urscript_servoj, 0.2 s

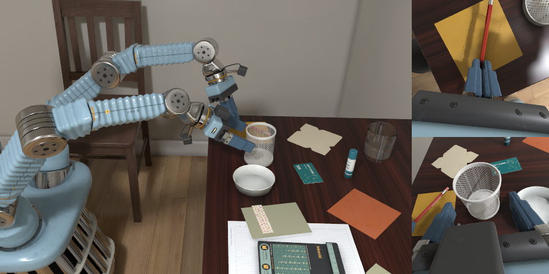R joints -7 30 20 76 -63 32 41, 736 -88 82, 85 14 -51, 17 -99 0, 94. L joints -25 47 -26 39 11 74 155, 710 85 38, 40 -25 -88, -52 -85 1, 6. Torso joints 229. Camera 655 -1083 717, -2 84 -54, 100 3 1
servoj([-0.1179, 0.5267, 0.3482, 1.3345, -1.1021, 0.5506, 0.7236]) # right
rq_move(0) # right
servoj([-0.4448, 0.8253, -0.4474, 0.6793, 0.1863, 1.2896, 2.6977]) # left
rq_move(239) # left
set_torso([0.229])

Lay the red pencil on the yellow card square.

servoj([-0.1200, 0.6587, 0.3623, 1.1695, -1.1087, 0.5630, 0.6620]) # right
servoj([-0.4522, 0.8078, -0.4489, 0.7562, 0.1841, 1.2316, 2.6871]) # left
rq_move(254) # left
